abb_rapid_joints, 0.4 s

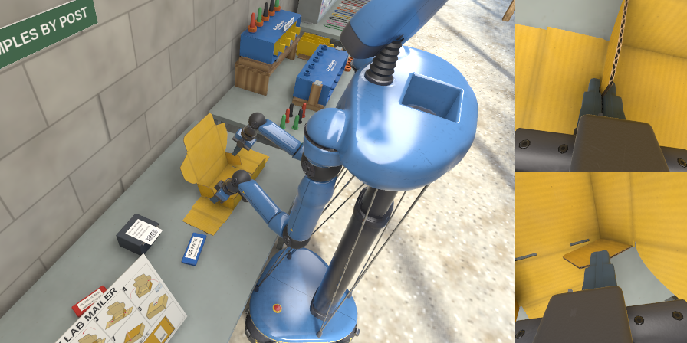R joints -5 6 107 5 -90 -88, 538 -155 94, 37 12 -92, 92 5 38, 0. L joints -23 -4 103 -14 -69 28, 498 93 24, 53 2 -85, 5 -100 1, 6. Torso joints 704. Base. Camera -37 954 1207, 27 -66 -70, -88 -46 9
T_ROB_R: MoveAbsJ [-5.2,5.8,106.8,4.7,-90.5,-88.1], vmax, fine, tool0;
T_ROB_R: g_MoveTo 0.0;
T_ROB_L: MoveAbsJ [-23.0,-4.5,102.6,-14.1,-69.2,27.6], vmax, fine, tool0;
T_ROB_L: g_MoveTo 6.3;
Set_torso [703.8];
Set_base [0.0,0.0,0.0];

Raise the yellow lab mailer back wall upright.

T_ROB_R: MoveAbsJ [-5.3,5.1,106.7,4.6,-90.1,-88.0], vmax, fine, tool0;
T_ROB_R: g_MoveTo 0.3;
T_ROB_L: MoveAbsJ [-23.2,-4.9,101.9,-14.3,-67.6,26.7], vmax, fine, tool0;
T_ROB_L: g_MoveTo 20.3;
Set_torso [702.6];
